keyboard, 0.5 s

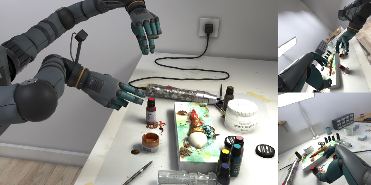R -14 426 858, 66 55 52, 64 -4 -77, 55, tips 15 12 124, 23 81 125, 6 81 125, -10 41 66, -21 39 60. L 27 349 1005, 26 91 -33, -19 38 90, 50, tips 16 -14 124, 24 -79 125, 7 -80 125, -10 -40 66, -21 -39 60. Camera 548, 1 44 90, 100 -1 0

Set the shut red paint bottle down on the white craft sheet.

R> a7 r17 s6
